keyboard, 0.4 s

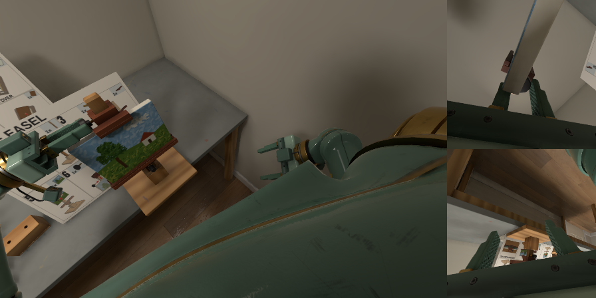R 126 504 236, -65 75 14, 4 21 -98, 75. L -305 306 230, 71 0 71, -67 33 67, 28. Base. Head -30 60. Camera 1418, 0 87 50, 100 0 0

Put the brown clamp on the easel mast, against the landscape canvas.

L> f1 w1 z12
